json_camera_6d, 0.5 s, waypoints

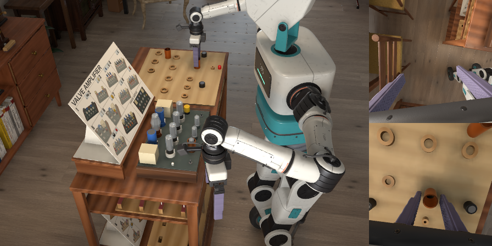R 64 -314 2192, 4 76 65, 18 -65 74, 46. L 86 215 1259, 4 76 65, -13 -64 76, 128. Base. Camera 1233, -4 -76 -65
{"right": {"position": [0.064, -0.314, 2.192], "rotation": [-0.983, -0.087, 0.162, 0.180, -0.647, 0.741], "gripper": 0.046}, "left": {"position": [0.086, 0.215, 1.259], "rotation": [-0.991, 0.113, -0.069, -0.125, -0.642, 0.756], "gripper": 0.128}, "base": [0.000, 0.000, 0.000]}

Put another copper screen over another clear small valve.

{"right": {"position": [0.065, -0.307, 2.198], "rotation": [-0.983, -0.088, 0.161, 0.179, -0.647, 0.741], "gripper": 0.006}, "left": {"position": [0.086, 0.215, 1.259], "rotation": [-0.991, 0.113, -0.069, -0.125, -0.642, 0.756], "gripper": 0.128}, "base": [0.000, 0.000, 0.000]}
